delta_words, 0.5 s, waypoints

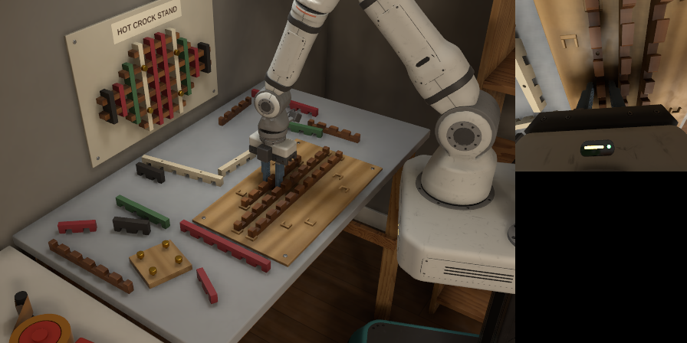R 23 849 1218, 0 100 -1, 81 0 -59, 27. Base. Camera 1671, -1 56 83, 100 2 0

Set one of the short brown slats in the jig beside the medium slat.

R up 22 away 2 B500500500
